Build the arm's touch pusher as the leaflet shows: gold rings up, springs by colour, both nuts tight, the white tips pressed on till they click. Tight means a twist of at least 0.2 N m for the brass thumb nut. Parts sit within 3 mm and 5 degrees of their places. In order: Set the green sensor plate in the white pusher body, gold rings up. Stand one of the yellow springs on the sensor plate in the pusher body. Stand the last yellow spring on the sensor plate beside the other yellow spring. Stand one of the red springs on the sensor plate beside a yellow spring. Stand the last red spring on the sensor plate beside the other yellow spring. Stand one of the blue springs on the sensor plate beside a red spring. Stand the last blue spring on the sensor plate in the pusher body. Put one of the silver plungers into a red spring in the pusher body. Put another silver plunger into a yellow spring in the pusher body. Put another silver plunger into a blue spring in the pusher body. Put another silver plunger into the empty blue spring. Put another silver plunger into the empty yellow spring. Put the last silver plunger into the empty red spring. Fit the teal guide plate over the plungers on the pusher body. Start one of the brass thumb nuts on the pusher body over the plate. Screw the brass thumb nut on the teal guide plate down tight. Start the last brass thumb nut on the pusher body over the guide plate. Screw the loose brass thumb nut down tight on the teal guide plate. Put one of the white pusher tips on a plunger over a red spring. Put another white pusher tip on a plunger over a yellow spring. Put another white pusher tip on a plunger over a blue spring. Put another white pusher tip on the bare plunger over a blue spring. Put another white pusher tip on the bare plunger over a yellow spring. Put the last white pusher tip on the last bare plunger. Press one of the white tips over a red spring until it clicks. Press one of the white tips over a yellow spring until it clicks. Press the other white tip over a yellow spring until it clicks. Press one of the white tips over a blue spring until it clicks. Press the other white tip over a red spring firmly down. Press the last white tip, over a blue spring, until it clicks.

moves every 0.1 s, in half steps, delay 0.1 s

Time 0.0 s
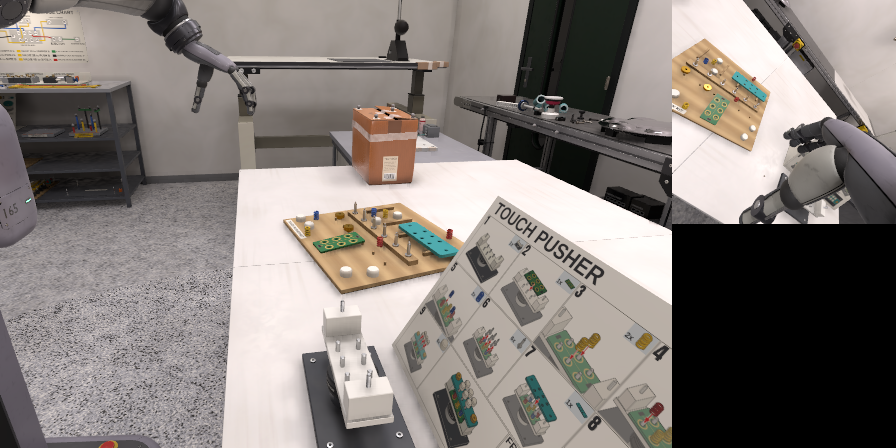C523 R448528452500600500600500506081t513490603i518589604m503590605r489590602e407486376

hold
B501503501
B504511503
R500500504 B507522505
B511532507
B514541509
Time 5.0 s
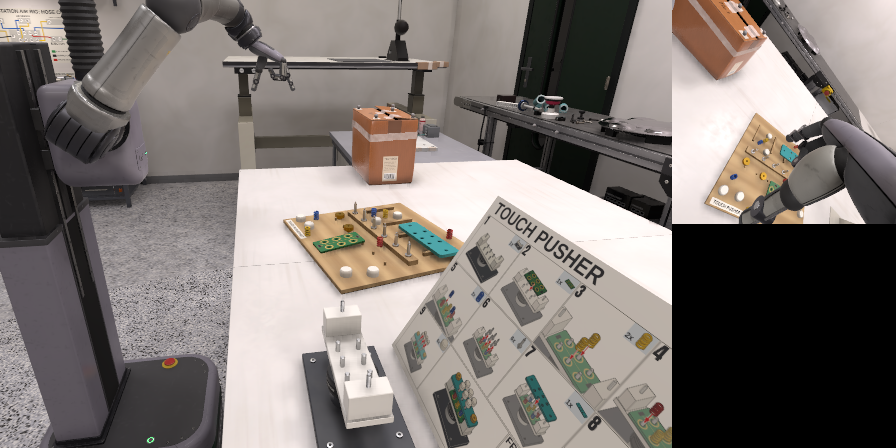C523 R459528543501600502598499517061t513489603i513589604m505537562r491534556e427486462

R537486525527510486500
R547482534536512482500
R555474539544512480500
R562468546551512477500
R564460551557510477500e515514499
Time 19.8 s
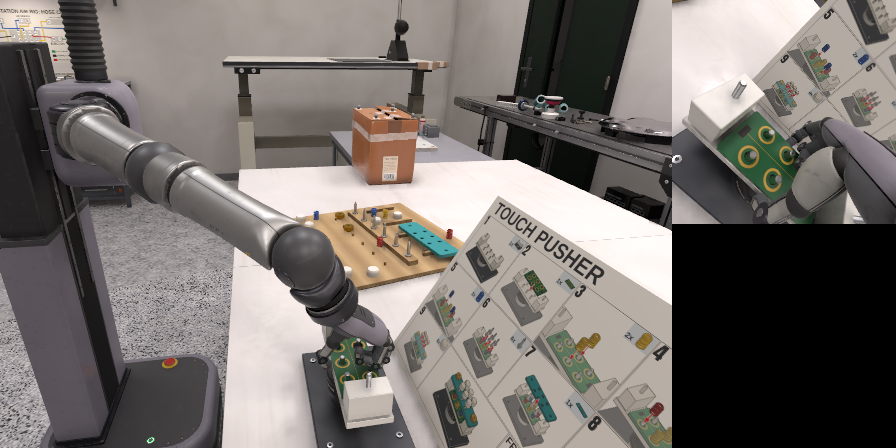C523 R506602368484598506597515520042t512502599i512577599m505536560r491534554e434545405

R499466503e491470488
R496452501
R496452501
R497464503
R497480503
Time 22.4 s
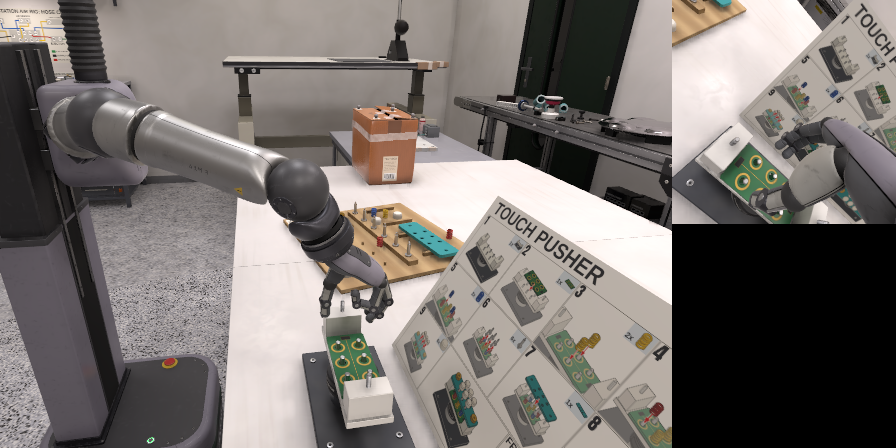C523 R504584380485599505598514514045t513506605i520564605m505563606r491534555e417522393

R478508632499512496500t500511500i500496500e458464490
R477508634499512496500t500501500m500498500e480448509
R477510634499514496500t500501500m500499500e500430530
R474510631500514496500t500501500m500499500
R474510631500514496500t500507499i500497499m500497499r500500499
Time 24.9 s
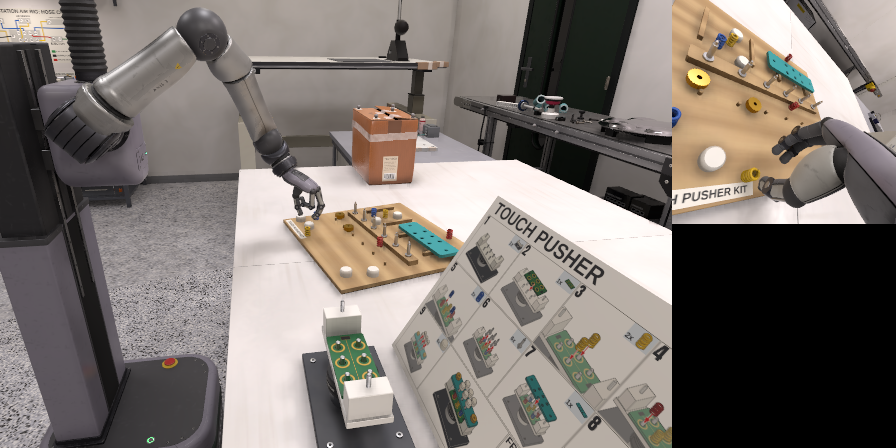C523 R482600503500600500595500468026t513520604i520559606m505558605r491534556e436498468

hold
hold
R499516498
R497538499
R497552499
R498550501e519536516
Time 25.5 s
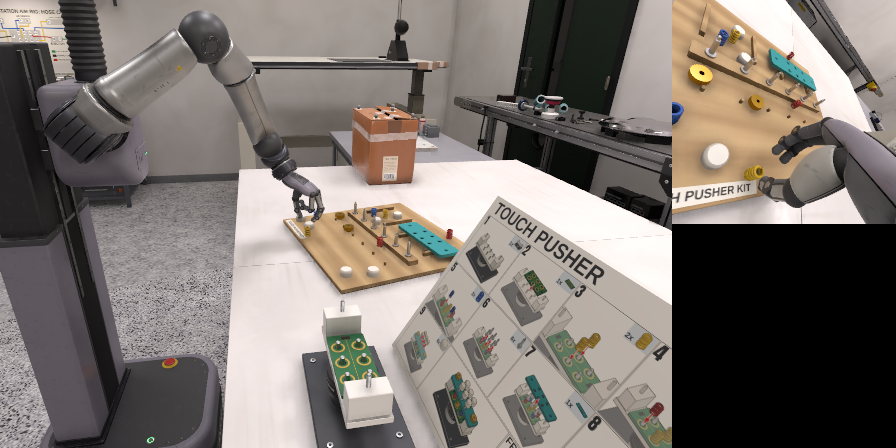C523 R481604503500600500595500468026t513520604i520559606m505558605r491534556e438501470

R498534501e514526510
R500516500e509514501
R500504500
hold
hold
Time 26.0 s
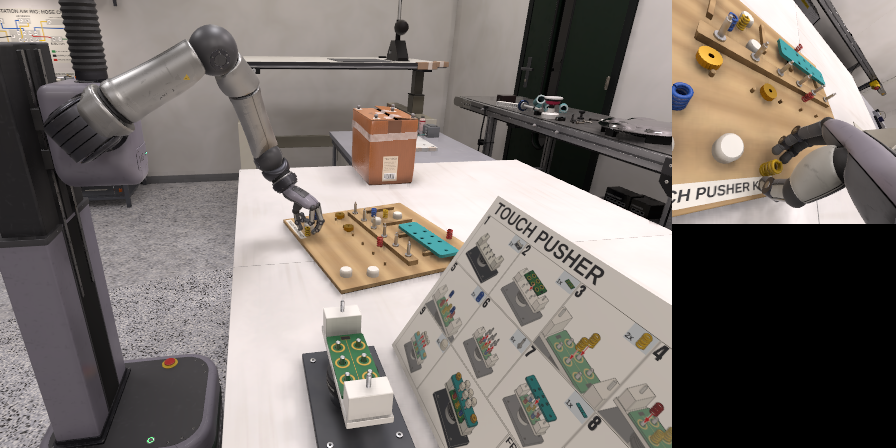C523 R482610503500600500595500468026t513520604i520559606m505558605r491534556e440505471

hold
hold
R499500498
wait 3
Rt500502500i500496499m500498500
Rt500505500i500493499m500495500
Ri500494500
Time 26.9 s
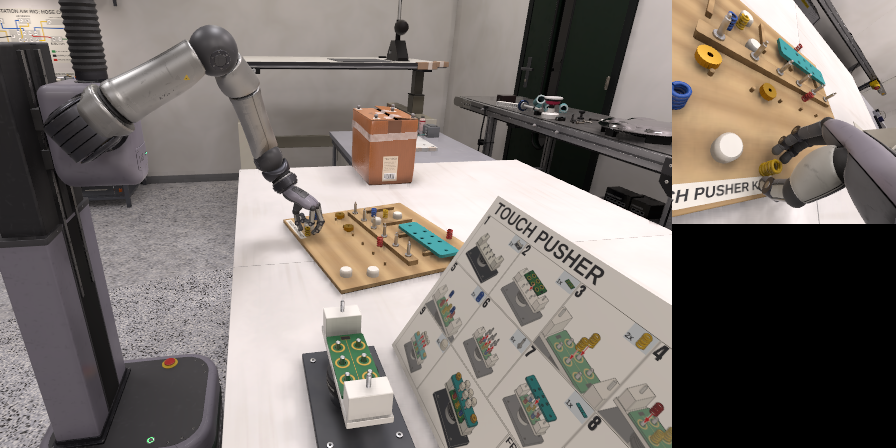C523 R482610503500600500595500468023t513521604i520556605m505557605r491534556e440505471

Rt500504500i500496500m500495500
Rt500504500i500497500m500496500
Rt500504500m500497500
Rt500503499r500500499
Rt501506498i499496499m500498499r500500498
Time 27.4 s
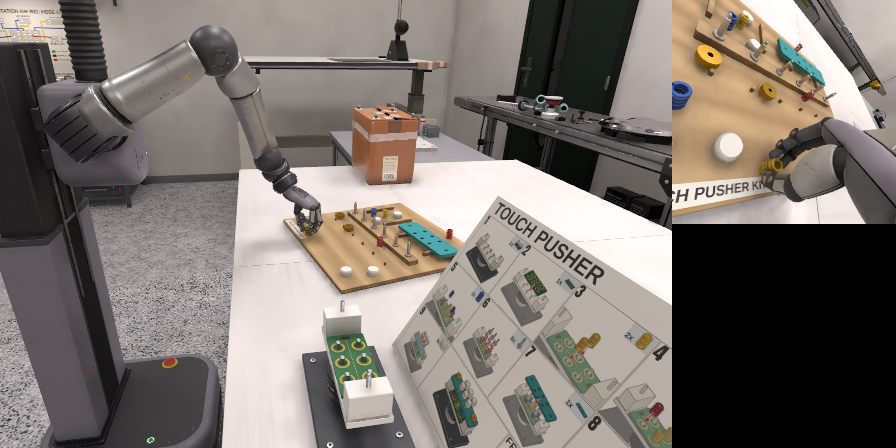C523 R482610503500600500595500468012t513527605i520551605m505551605r491534556e440505471

R498498501t501507498m500498499r500500497
R498486501i499494498m500497498
R498470501m500497499r500500498
R499450485500502500500r500500498
R495436463r500500498
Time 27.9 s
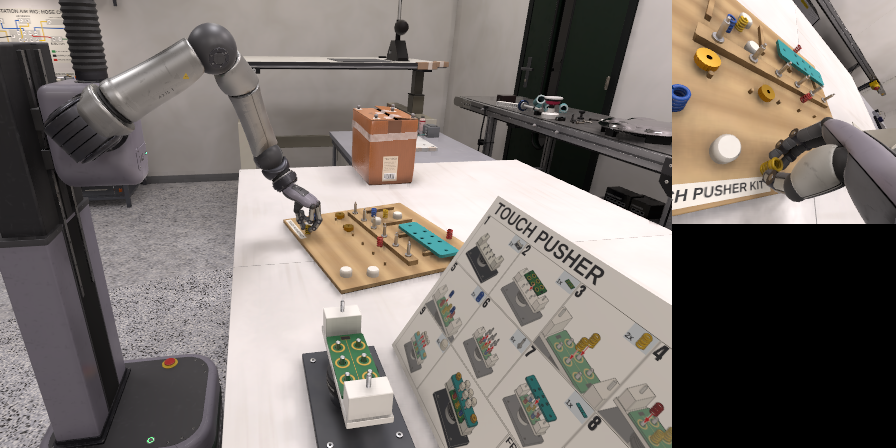C523 R482607503500600500595500468009t513528604i520550605m505549604r491534552e438502469

R494440432500504500500t500504499i499496499m500499500r500500498
R492456403500506500500r500500498e477452425
R491470384500506500500r500501498e478460417
R490474376498506501500t501506499e474466413
R489476376498506501500t501507498i499495499r500501499
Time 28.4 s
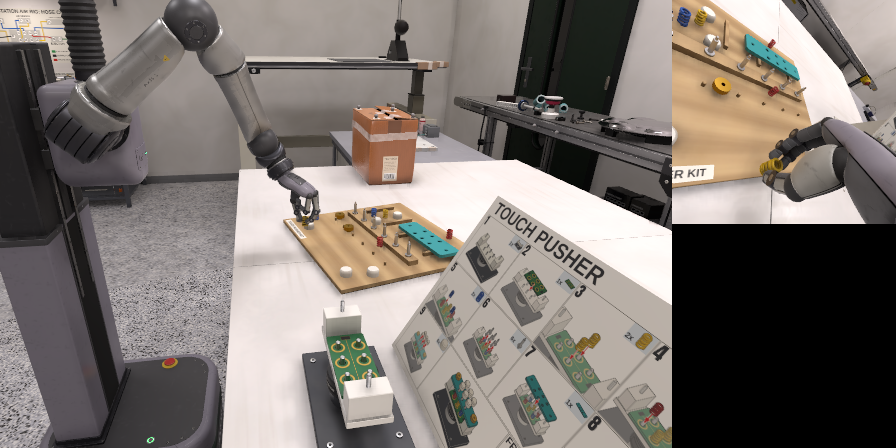C523 R481596484500600500594500465010t512527604i520550605m505549605r491534549e433491453

R489476378498506501500m500498499r500501499
R491476378500506500500t501508498i499494498m500497499
R493476377500506500500t501507498r500501499
R497478377500506500500t501506498
R502478378498506501500i499495499
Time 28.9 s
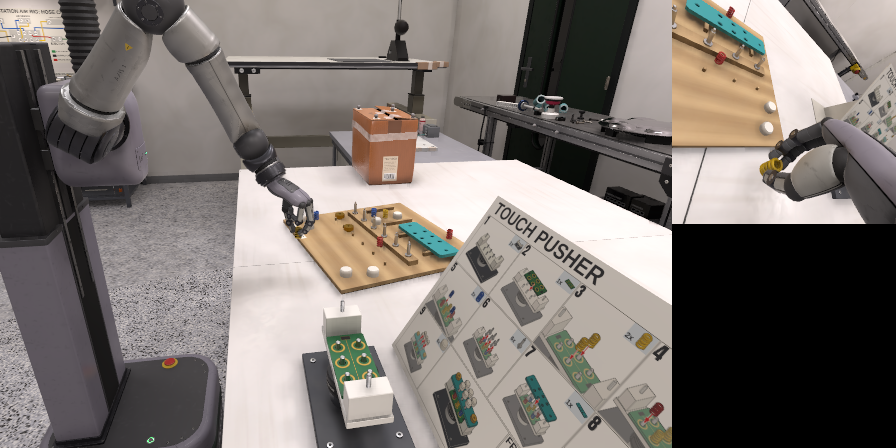C523 R479591456500600501592500461009t512528604i520550605m506549605r491536548e424486433

R506480378498506501500m500499500
R513480378498506501500t502507498
R516482377498508501500
R521482377t502505499r500500501e476498477
R526482380499506498500t501504499i499496498r500499501e490500489
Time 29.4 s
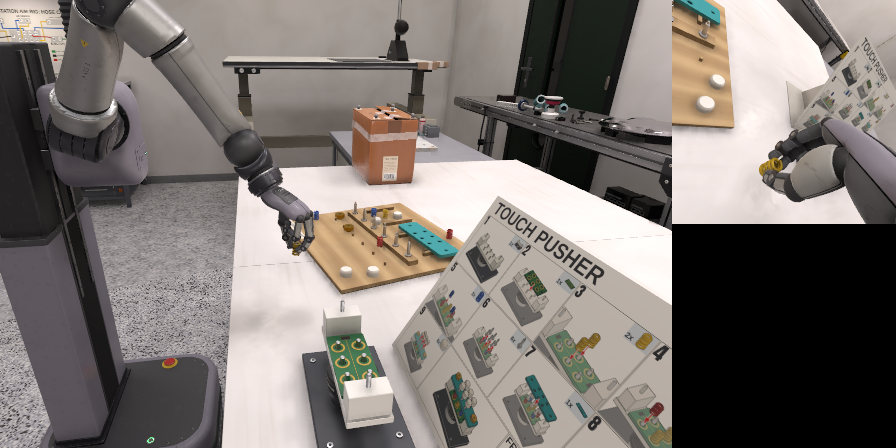C523 R482587428499600500590501456009t513528604i520550606m506549605r491536548e415485422

R529484381499506498500r500499502
R533486381498508501500t501503500i500497499m499500500
R536490382498508501500t501505499i500496499m500499499e574510590
R543486386497506499500t501508498i499495499m500498499e602532620
R547480391499504496500t501506499m500499500e600556591
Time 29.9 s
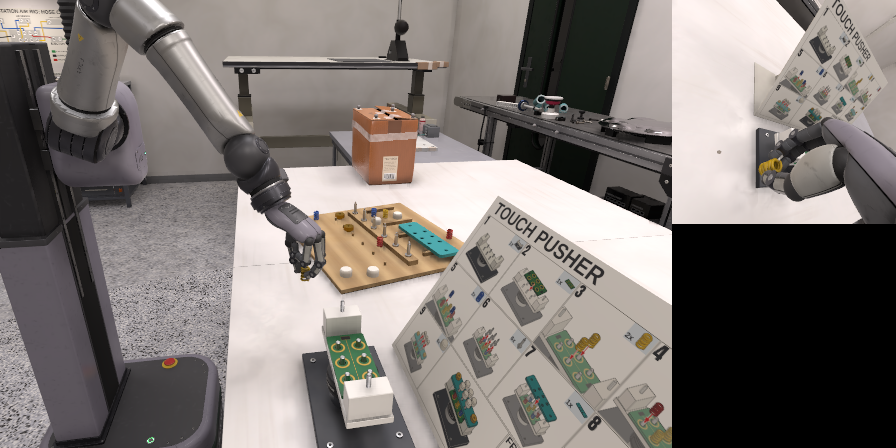C523 R489585400499600500587501451010t513527605i520550606m505549605r491535550e426487435

R547482391499504498500t501504499i499496499e579568535
R543486386500506500500t501503499e559572487
R540500389500506500500t501503499i500497499m500500499r500500501
R536514401500506500500t500502500r500499502
R525530429m500501500r500499502
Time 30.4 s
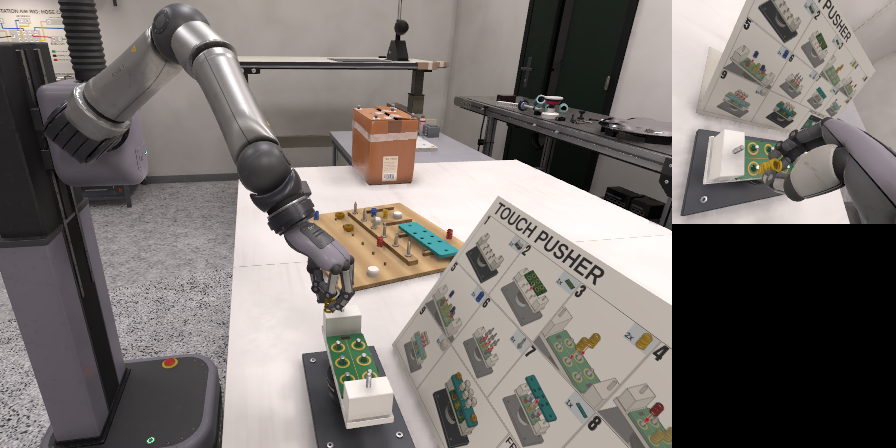C523 R500583375499600501586501448010t513527605i520550606m505549605r491535550e440504435

R515542458r500499502
R505534483r500500502
R500518496i499498499
Rt501502499
Rr500500501
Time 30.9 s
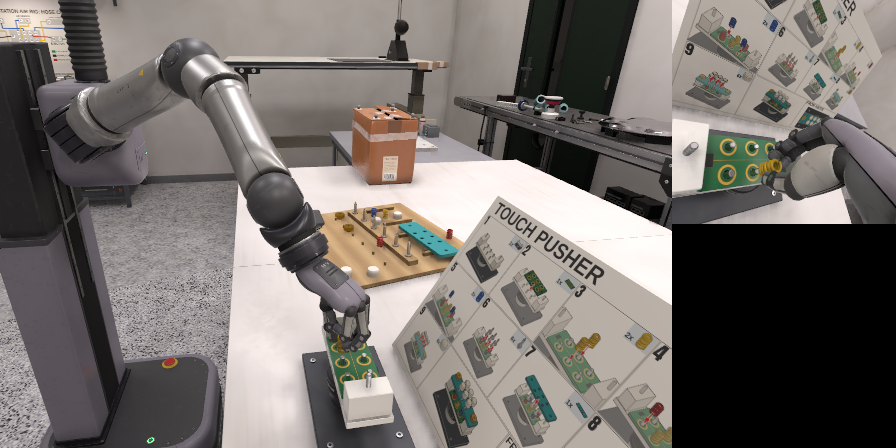C523 R502590367499600501585501447011t512526605i520549605m505550605r491534553e442510430

Ri500498500
Rt501504499m500499500
R499504503t501508498i499496499m500497499r500500499
R499514503t501507498r500500498
R499524503t501505499m500499500
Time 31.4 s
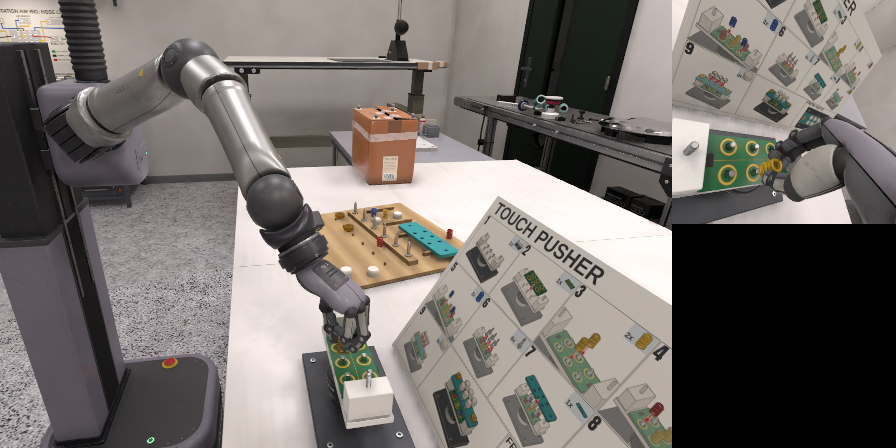C523 R502590367500600500585501447009t513527604i520550606m505549605r491534553e442511429

R499526503t501503500i500496499r500500498
R499520503i500497499r500500499
Rt501502499m500500499
Rr500500501
Rm500501500r500500502
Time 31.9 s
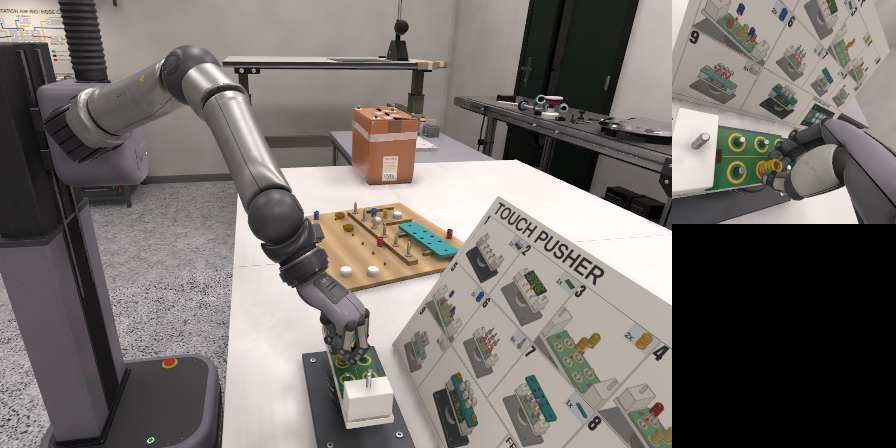C523 R503595367500600500585500447010t513526605i520549606m505549605r491534551e443513428

hold
Rt501506499i499497499m500499500
Rt500503500i500499500r500500499
Rt500499500i500501500m500500499
Rt500498500i500502500m500502500
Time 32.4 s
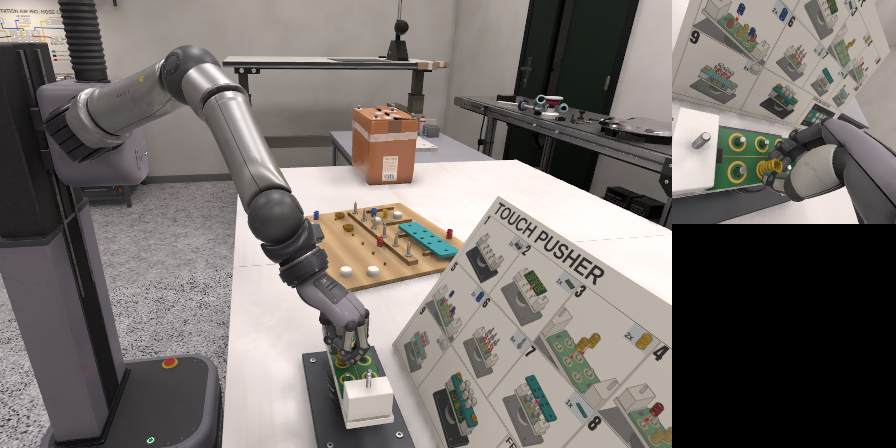C523 R503595367500600500585500447011t512526605i520550606m505549605r491534552e443513428

Rt500496500i500503500m500504500
Ri500503500
Rt500498500i500504500m500503500r500500501
Rt501500500r500500502
Rm500502501r500500503
hold
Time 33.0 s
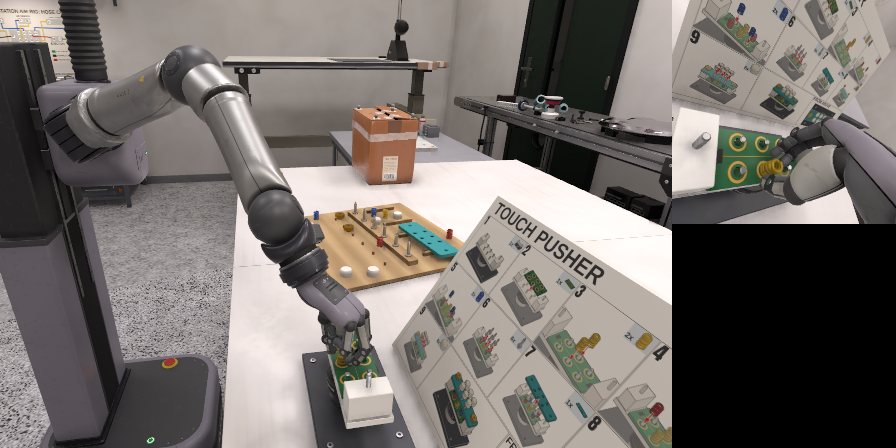C523 R503595367500600500585501447019t513523605i520555606m505554605r491534554e443513428

Rt500501500
R498472501
R498436501e493472515
R498406501e490462525
R499394503e489460528
R499402503e490468525
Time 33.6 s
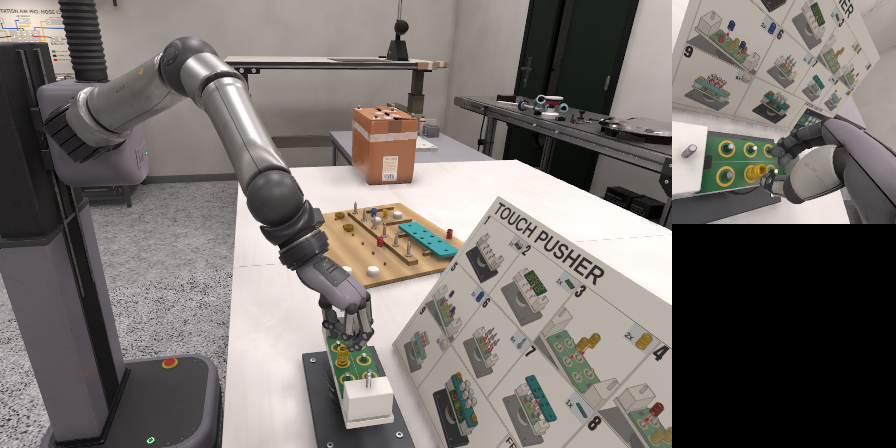C523 R503584367500600500585500447019t513524605i520555606m505555605r491534555e441507432

R499420503e490474519
R498448501
R498474501
hold
hold
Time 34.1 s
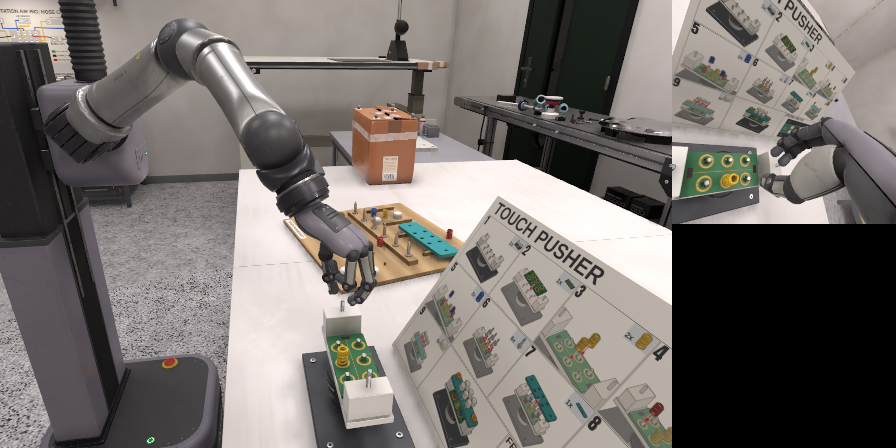C523 R503571367500600500585501447019t513524605i520555606m505555605r491534555e440503434

hold
B502504500
B507515501
B513528501
B519540501
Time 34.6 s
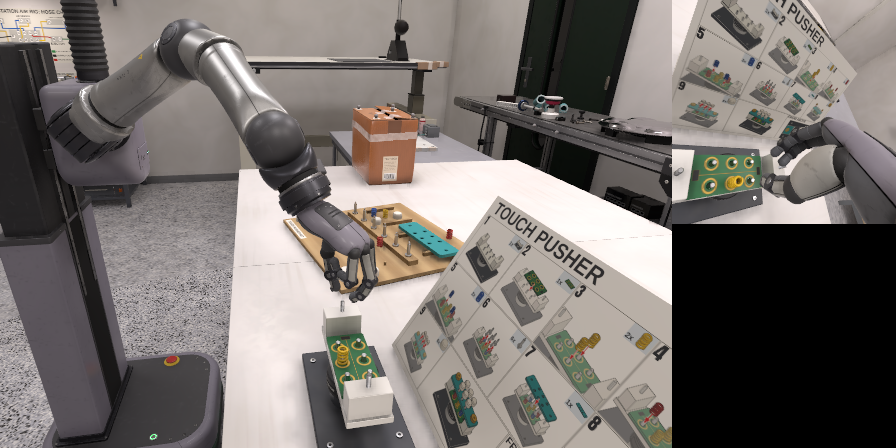C523 R504571373500600501585501447019t513524605i520555606m505555605r491534555e442503442

B523548502
B525552502
B525553502
B523550502
B520543502
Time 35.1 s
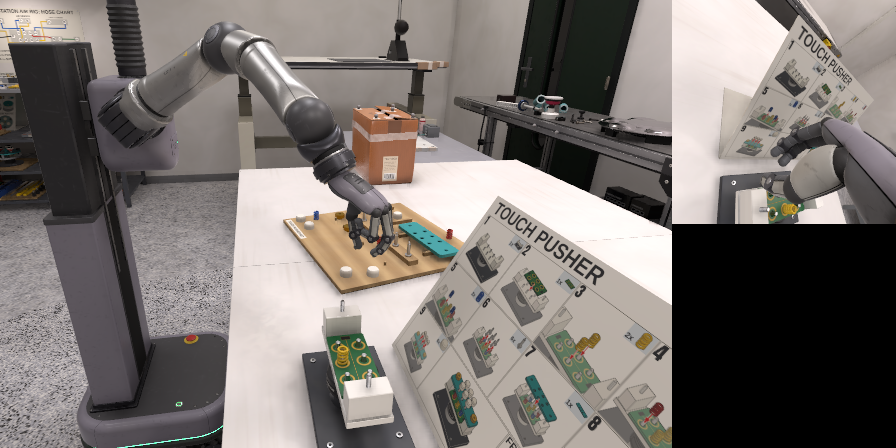C523 R513571405500600500585501448019t513524605i520555606m505555605r491534555e450503471

B516534501
B510522500
B505509500
B510501500
B523499500
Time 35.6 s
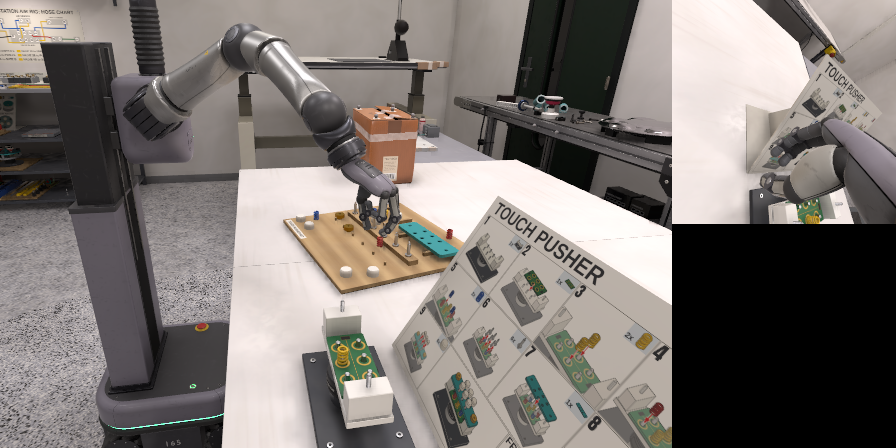C523 R517570416500600500585500448019t513524605i520555606m505555605r491534555e454503483

B538499500
R512502509498500501500 B549500500
R506500506 B552500500
B547500500
B536500500
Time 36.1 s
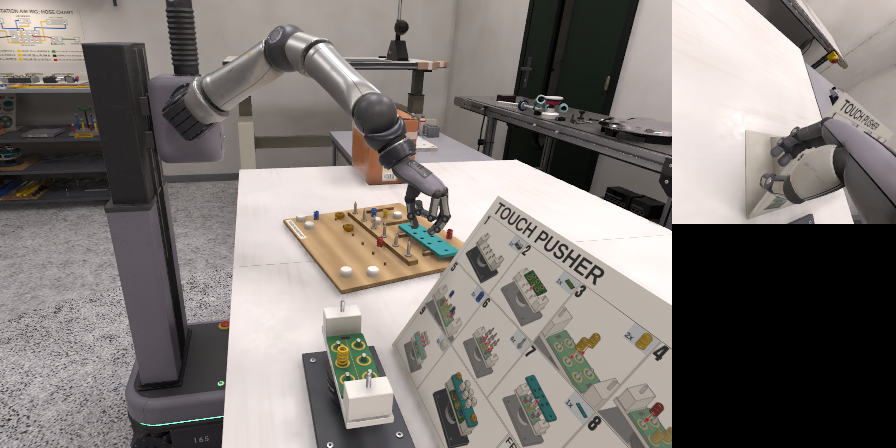C523 R542571421500600500585500448019t513524605i520555606m505555605r491534555e478503488

B521500499
hold
hold
hold
hold
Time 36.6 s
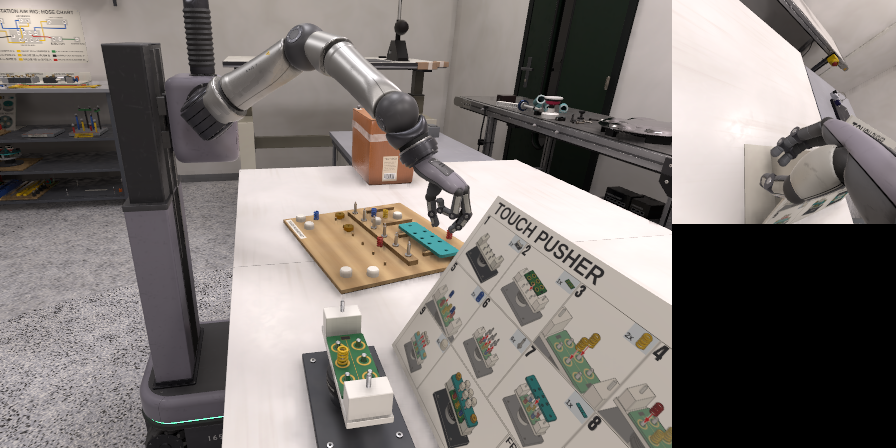C523 R546570421500600500585500448019t513524605i520555606m505555605r491534555e483503488

hold
hold
hold
R493504534500488500500t500497500i500502500m500503500
R493512568500476500500t500496500i500503500m500504500
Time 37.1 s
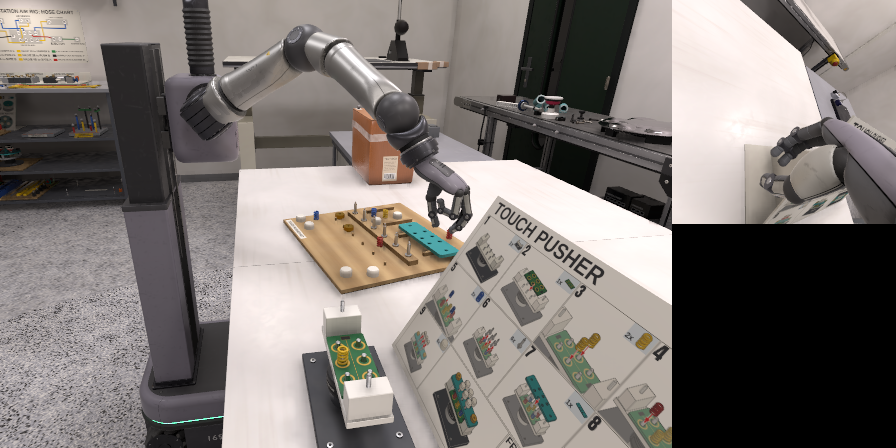C523 R546571423500600500586500449020t513523605i520556606m505555605r491534555e483502489

R489518600500464500500t500497500
R487520611500460500500e465450515
R486522615500458500500e462452507
R487524617500458500500e463458503
R487524617500458500500e468466501
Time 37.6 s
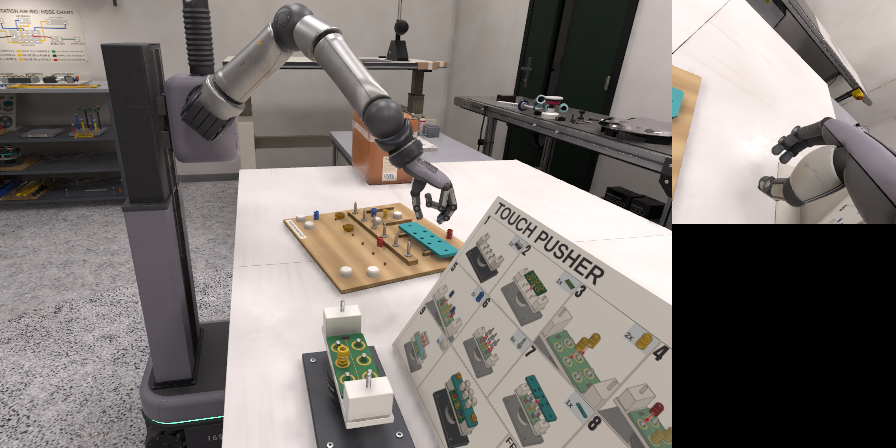C523 R544576447500600500597500477026t513520605i520558606m505559605r491534555e475492492

R487524617500458500500e471472496
R487522617503458501500e476478494
R487522617503458501500e480484490
R487522617502456499500
R489524617500456500500
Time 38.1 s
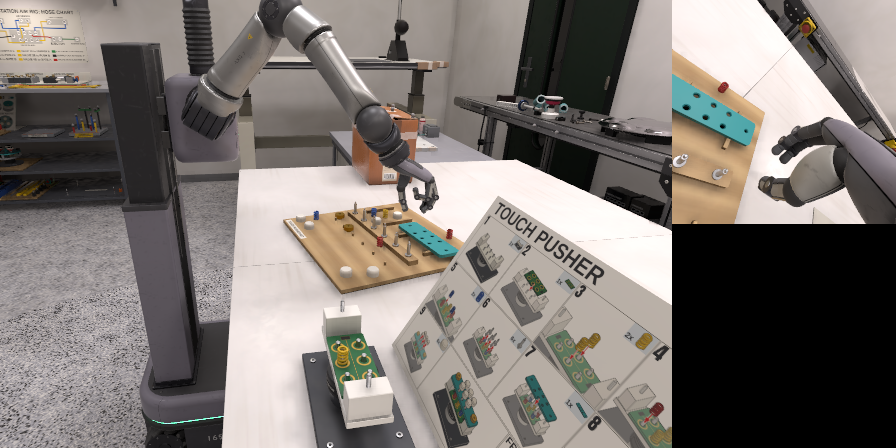C523 R541582473500600500599500510026t513520605i520558606m505559605r491534555e470487491

R489524617500458500500
R487524617500458500500e504504499
R487524617502458499500e508506497
R487524617502458499500e511510502
R487524617501458502500e519514510
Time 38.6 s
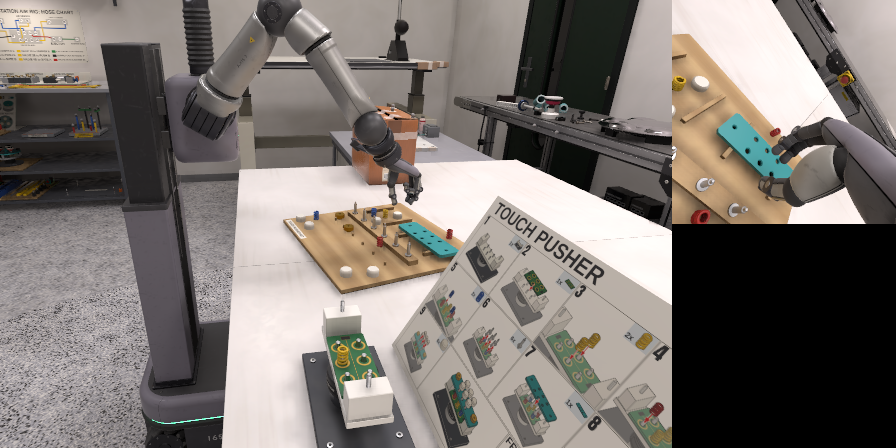C523 R538588499500600500591500542026t513520605i520558606m505559605r491534555e470487491

R487524617501458502500e521516518
R487524617500458500500
R489524617502458499500
R489522612502460499500
R490522601502462499500
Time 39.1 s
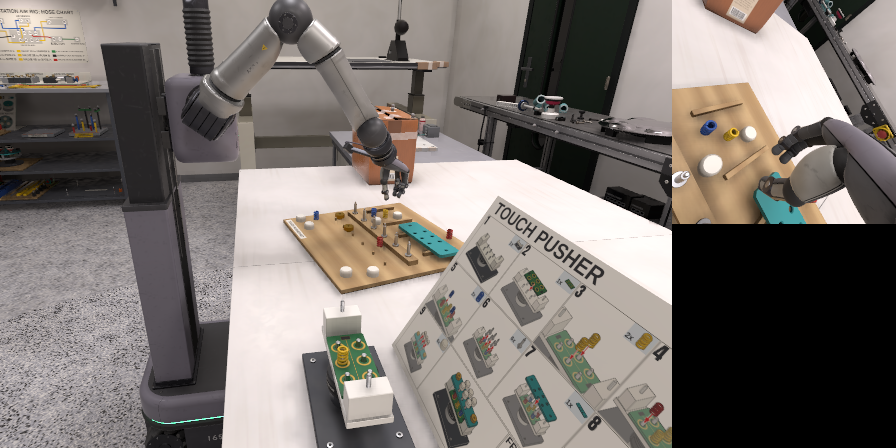C523 R536593525500600500572500569026t513520605i520558606m505559605r491534555e476491498

R491528575500472500500
R493534547500482500500
R495526523e518522491
hold
hold
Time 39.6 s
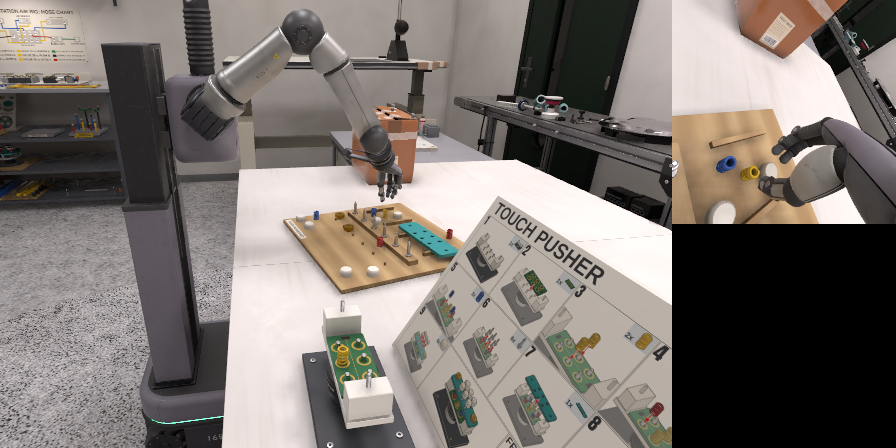C523 R534599536500600500562500578026t513520605i520558606m505559605r491534555e480496501

hold
hold
hold
R499524503
R499546503
R500558500
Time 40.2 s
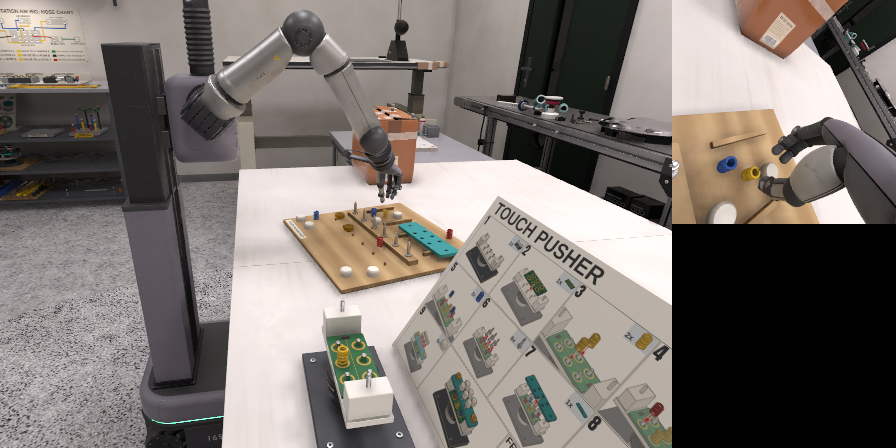C523 R534601536500600500562500578026t513520605i520558606m505559605r491534555e482499498

R500550500
R498532501
hold
hold
hold
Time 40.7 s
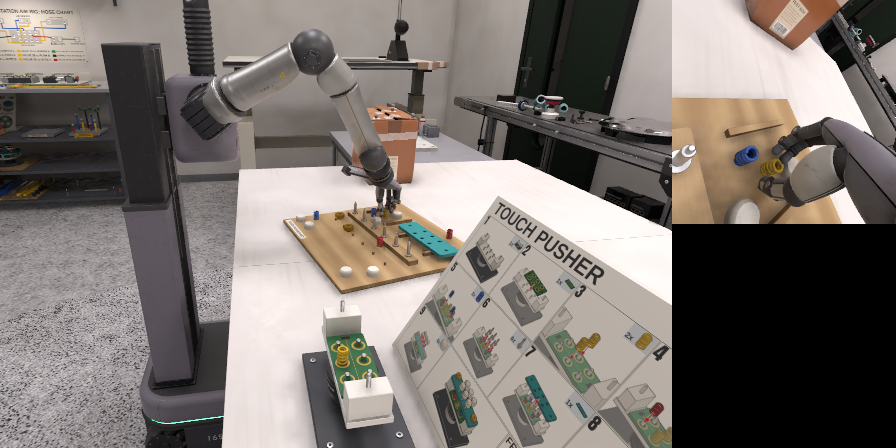C523 R534610536500600500562500578026t513520605i520558606m505559605r491534555e486505494

hold
hold
R499498503
R499498504
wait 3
Rt500506500i500494500m500495500
Ri500493500
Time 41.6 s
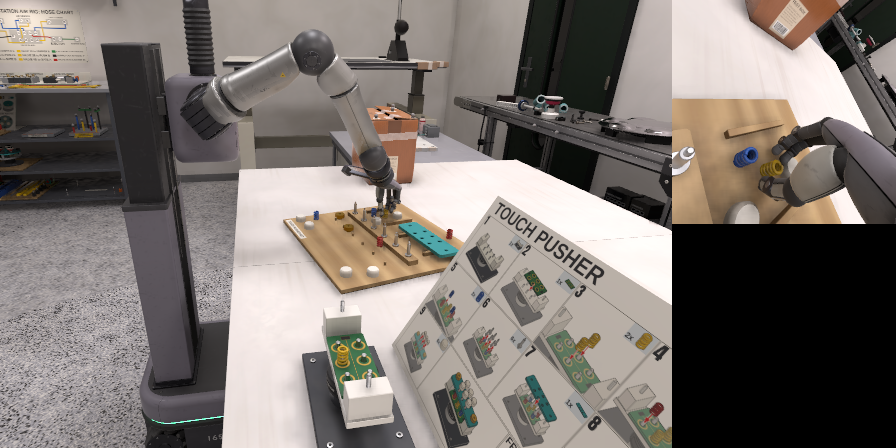C523 R535610536500600500562500578023t513521605i520557606m505558606r491534555e486505494

Rt500506500i500493500m500494500
Rt500501499i500498499m500499499
Rt500506499i499496499m500497499r500500499
Rt500502500i500499500m500497500r500500501
Rt500503500i500498500m500498500r500499500
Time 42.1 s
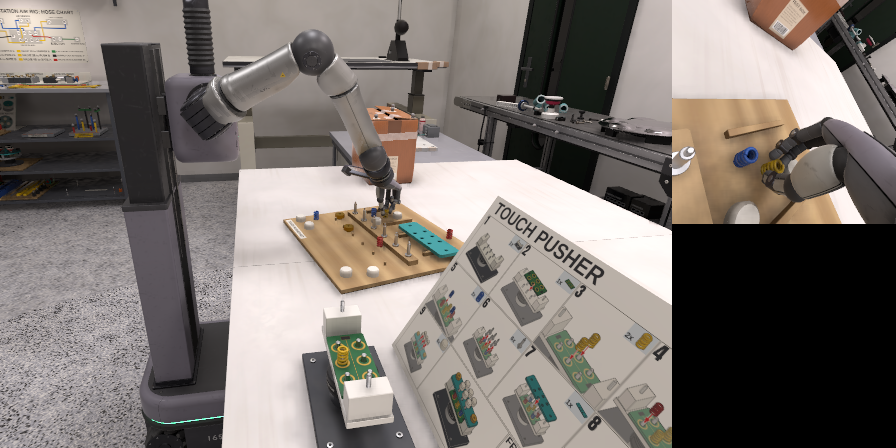C523 R534610536500600500562500578011t513528604i520550605m505552605r491534555e486505494

Rt501505498i499496499m500497499r500500498
R499496503t501506498
R498484501t500507498i499496499m500496499r500500497
R497466499r500500498
R493446481499506498500t500507498r500500498
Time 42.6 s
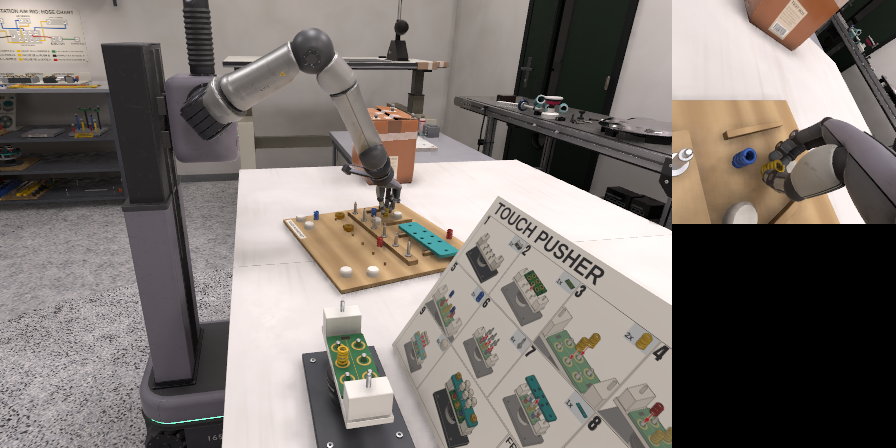C523 R535607536500600500562500578009t513528604i519549605m505551605r491534552e485503495

R490434459500512500500r500500498
R486440424500520500500e452446468
R482454396500526500500t501506498i500497499r500501498e451458445
R480466380500530500500e450468433
R478470374498532501500e449470442
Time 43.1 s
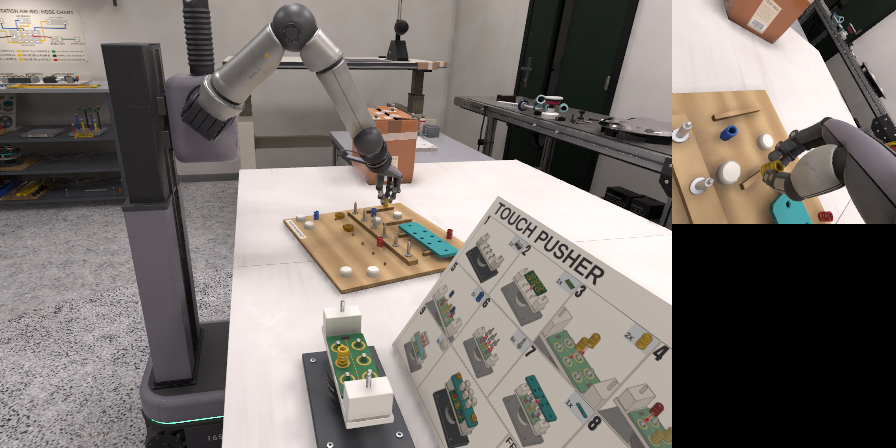C523 R532596518501600501574499568009t513528604i520548605m505551605r491535549e474493487

R479470376498532501500r500501499e450470456
R479470376498532501500t500507498e452472468
R479470376500532500500
R479472376500532500500m500496498
R479474376498532501500r500500499
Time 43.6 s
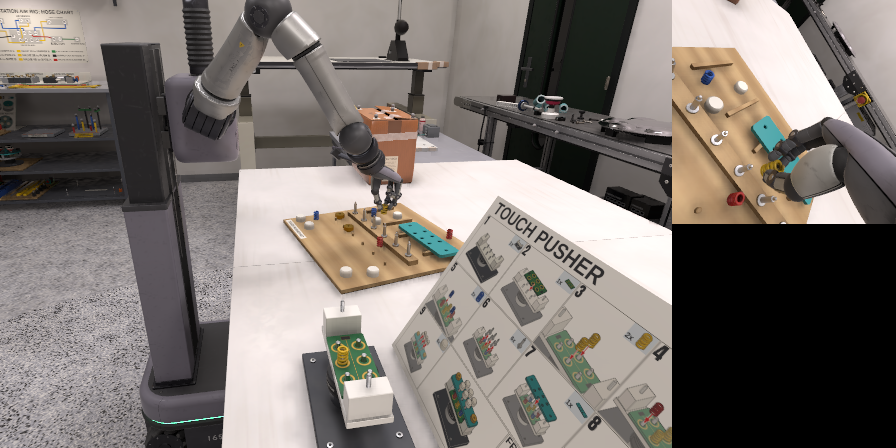C523 R528589490501600501588499547009t513528604i520548605m506551605r491536548e464487479

R481474375498532501500e476486494
R480476373498532501500t501508498m499496498e480492490
R478478374500532500500i499497499e485496488
R478480372500532500500e493502487
R480482373498532501500e499506485
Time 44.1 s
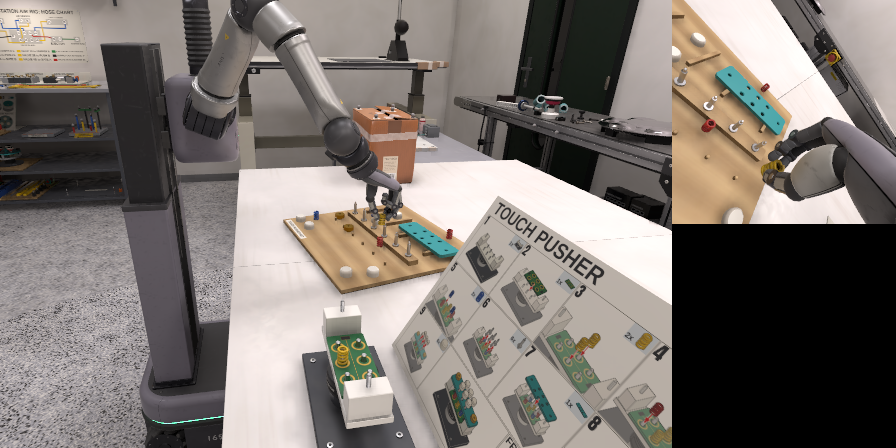C523 R523585461501600501597499524009t513528604i520548605m505551605r491536547e460485477

R480484373498532501500e502512482
R480486373498532501500e507516478
R478488372500534500500e510522475
R480490373500534500500e513526470
R480492373498534501500e514532467
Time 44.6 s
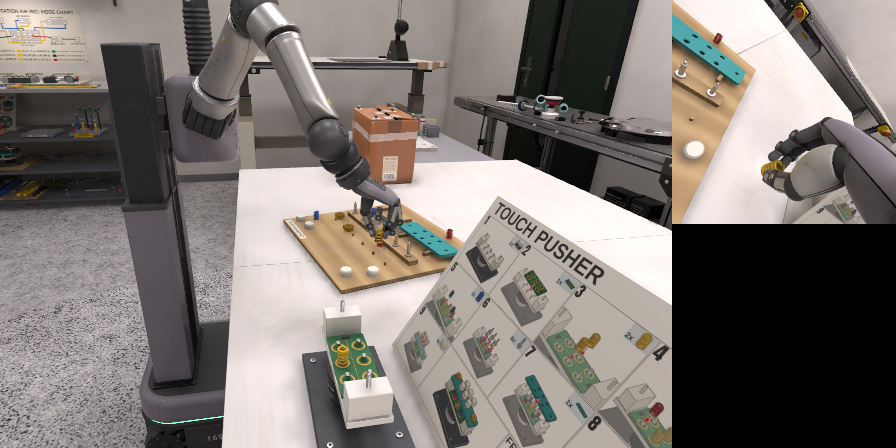C523 R519582431500600501600500498009t513528604i520548605m505551605r491536547e461489472

R480494373498532501500e514538463
R478496372498532501500e516546460
R478498372498532501500e514552457
R479498371497532499500
R480498373497534499500
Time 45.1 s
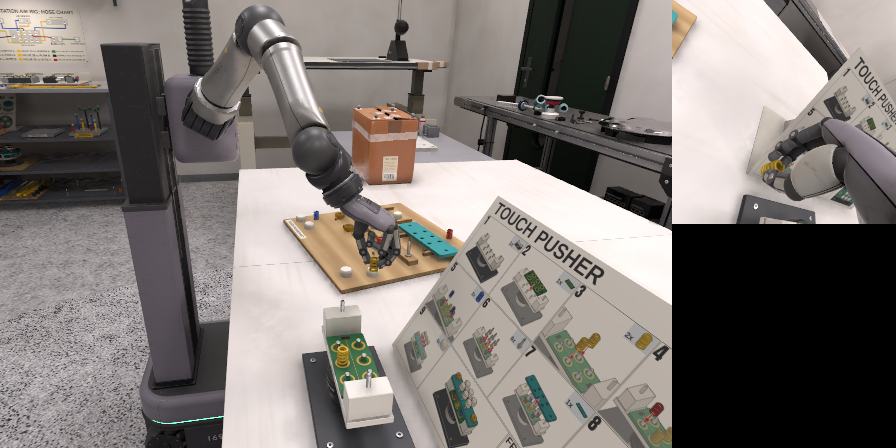C523 R515581402500600501596500473009t513528604i520548605m505551605r491536547e465499463

R480498373499534498500
R481500375500532500500
R482512383500530500500
R484528397498526501500t500507498i500497499
R488542430497518499500
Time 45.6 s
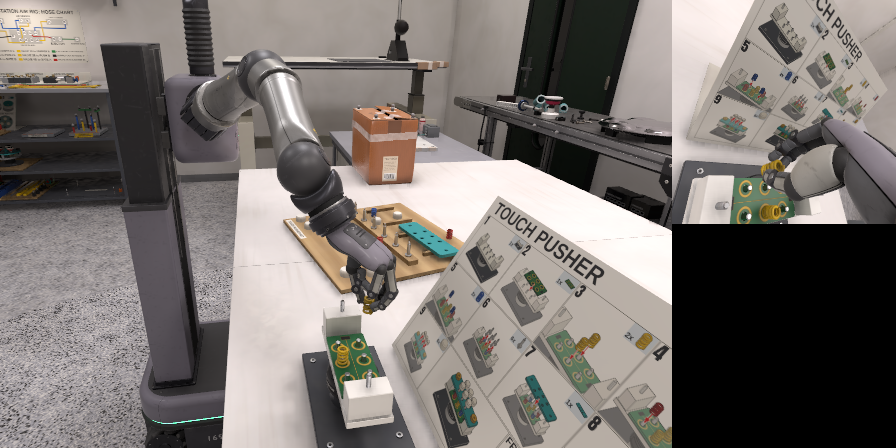C523 R511584375499600501587501451009t513528604i520548605m505551605r491536547e465519451

R493546462497510499500
R495532487
hold
hold
hold
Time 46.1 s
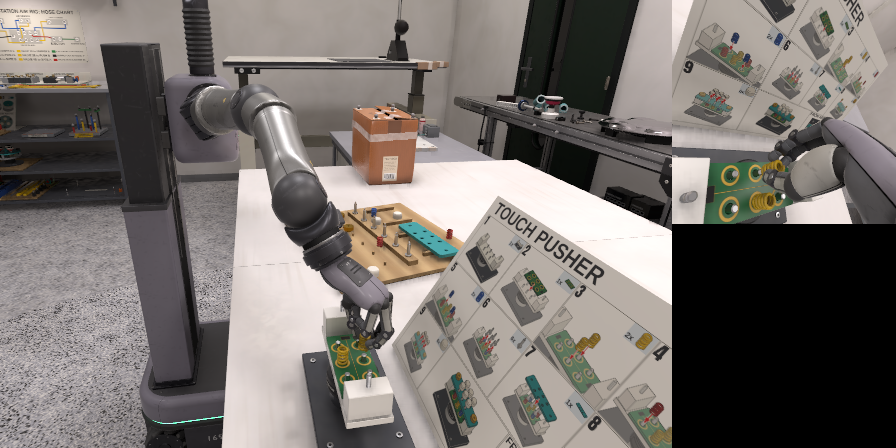C523 R510590369500600500585500447008t513528604i520548605m505551605r491536547e463528447

R501508504
R503518503499502498500
R501524504
R501522502
R499514503
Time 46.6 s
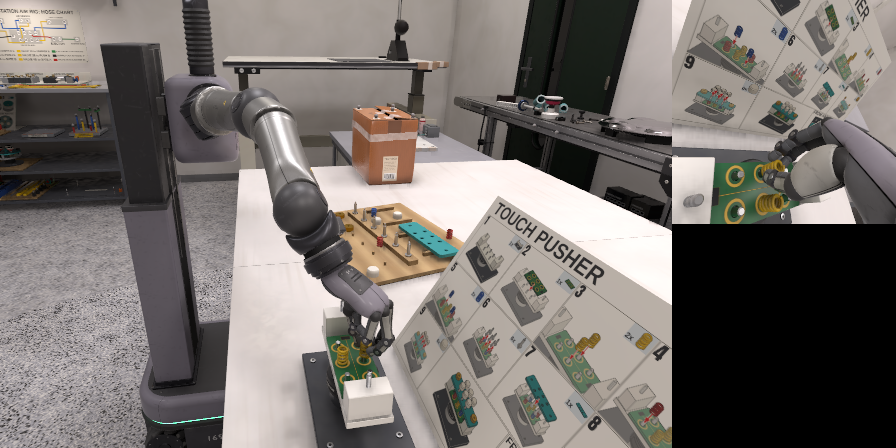C523 R510594369500600500585500447008t513528604i520548605m505551605r491536547e464530447

hold
hold
hold
hold
Rt499506499i499498500m500497499
Rt500502500i500499500m500499500
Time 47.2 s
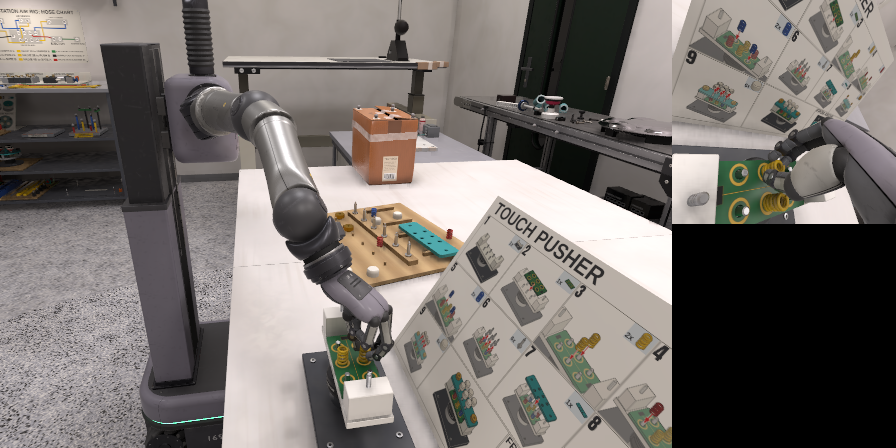C523 R510595369501600500585500447008t513528604i520548605m505550605r491536547e463531447

Rt500499500i500501500m500501500
Rt500498500i500503500m500502500
Rt500497500i500504500m500504500
hold
Rm500501500
